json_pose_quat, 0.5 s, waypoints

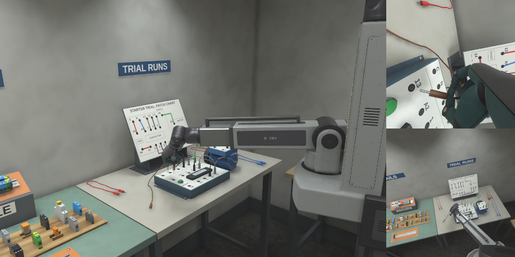R 714 -27 115, -13 -57 -81, 99 -9 -9, 0, tips 19 41 103, 23 51 103, 6 33 70, -8 29 65, -17 31 57. Base. Camera 34 1213 667, 41 -88 -26, -91 -42 -1
{"arm": {"position": [0.714, -0.027, 0.115], "rotation": [0.170, 0.694, 0.653, -0.253], "gripper": 0.000, "thumb": [0.019, 0.041, 0.103], "index": [0.023, 0.051, 0.103], "middle": [0.006, 0.033, 0.070], "ring": [-0.008, 0.029, 0.065], "little": [-0.017, 0.031, 0.057]}, "base": [0.000, 0.000, 0.000]}

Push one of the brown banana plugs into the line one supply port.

{"arm": {"position": [0.737, -0.138, 0.119], "rotation": [0.271, 0.740, 0.506, -0.351], "thumb": [0.018, 0.046, 0.100], "index": [0.021, 0.046, 0.098], "ring": [-0.008, 0.029, 0.063]}}
